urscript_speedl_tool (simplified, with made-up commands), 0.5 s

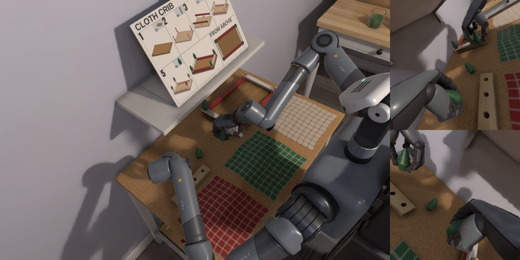R 29 970 754, -4 100 2, -85 -4 52, 19, tips 17 28 123, 25 64 125, 6 63 125, -13 42 57. L -162 972 594, 1 100 4, -2 4 -100, 19, tips 17 -28 123, 25 -64 125, 6 -63 124, -13 -42 57. Base. Camera 1058, -7 77 63, 100 9 0

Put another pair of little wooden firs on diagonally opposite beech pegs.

right: speedl(in_tool([-0.182, 0.021, -0.015, -0.03, 0.02, -0.34]), a=5)
right: rq_move(246)
right: set_thumb([0.000, 0.009, -0.003])
right: set_index([0.000, -0.005, -0.001])
right: set_middle([0.000, -0.002, -0.001])
right: set_ring([0.000, 0.000, 0.000])
left: speedl(in_tool([0.113, -0.058, -0.016, 0.03, 0.01, 0.12]), a=5)
left: rq_move(244)
left: set_thumb([0.000, 0.000, 0.000])
left: set_index([0.000, 0.000, 0.000])
left: set_middle([0.000, 0.000, 0.000])
left: set_ring([0.000, 0.000, 0.000])
set_base([0.000, 0.000, 0.000])
